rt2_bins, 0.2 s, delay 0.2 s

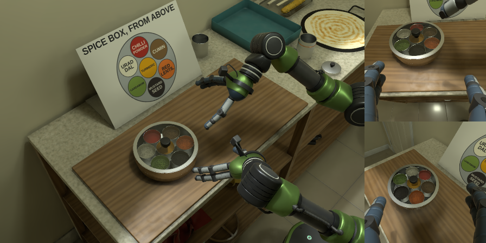R 609 49 212, 67 37 -64, 57 -82 12, 126, tips 0 -75 145, 12 74 146, -12 74 146. L 505 169 141, 74 -21 -64, -37 -92 -12, 126, tips 0 75 146, 12 -74 147, -12 -74 147. Camera 304 726 990, 32 -57 -76, -87 -48 -1

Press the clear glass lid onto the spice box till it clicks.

1 128 128 128 128 128 128 0 128 128 128 128 128 128 128 128 128 128 128 128 128 128 128 0 128 128 128 128 128 128 128 128 128
